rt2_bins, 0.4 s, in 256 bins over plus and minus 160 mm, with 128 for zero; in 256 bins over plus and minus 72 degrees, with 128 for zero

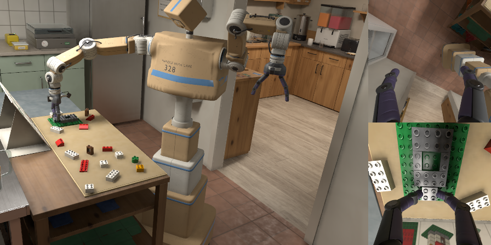R 367 -612 41, 0 0 -100, 56 83 0, 24, tips 0 -21 145, 0 20 146. L 300 500 384, 0 0 -100, 0 -100 0, 126, tips 0 75 146, 0 -74 147. Base. Camera 1815 643 831, -87 -30 -38, -36 93 9

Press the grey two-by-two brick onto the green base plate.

0 127 128 123 128 128 128 235 128 128 128 128 128 128 128 128 128 128 128 128 0 128 128 128 128 128 128 128 128 128
